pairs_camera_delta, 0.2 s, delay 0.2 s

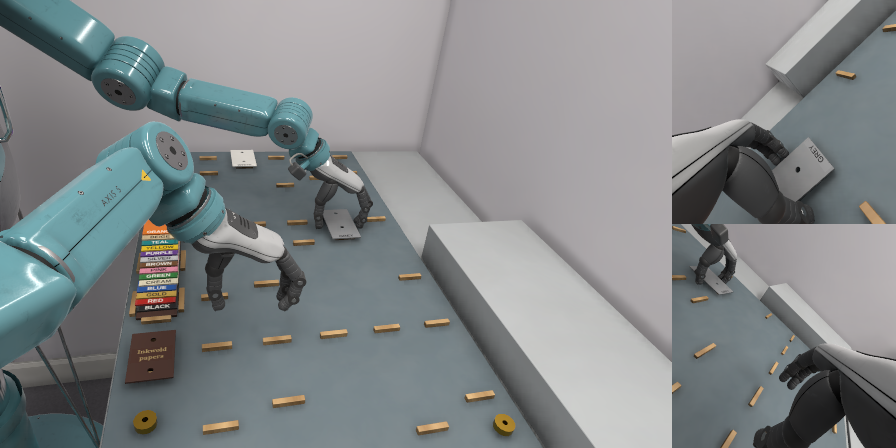R -108 95 606, -10 84 53, 97 -5 26, 65, tips 16 7 124, 22 87 126, 4 87 125. L 7 -5 935, -10 85 52, -97 5 -26, 65, tips 15 -7 125, 22 -87 126, 5 -87 126. Base. Camera 512, 10 -85 -52

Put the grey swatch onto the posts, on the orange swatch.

R: grip=+1 thumb thumb_x=+0 thumb_y=+0 thumb_z=+0 index index_x=+0 index_y=+0 index_z=+0 middle middle_x=+0 middle_y=+0 middle_z=+0 | L: position x=-1 y=+1 z=+0 grip=-13 thumb thumb_x=+1 thumb_y=-8 thumb_z=+0 index index_x=+0 index_y=+6 index_z=+0 middle middle_x=-1 middle_y=+5 middle_z=+0
